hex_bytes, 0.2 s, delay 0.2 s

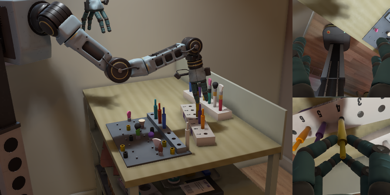R 205 483 1266, 19 98 -4, 18 0 98, 11, tips 19 -12 131, 19 15 131, -19 6 130, -19 -6 130. L -239 220 1524, 0 100 0, 78 0 -62, 112, tips 19 66 131, 19 -66 131, -19 -66 131, -19 66 131. Base. Camera 610, -2 35 94, 100 5 0

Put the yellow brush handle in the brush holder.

80C8038387E5807806FFF800800800800800800800800800800800800800800800800800800000800800800800800800800800800800800800800800800
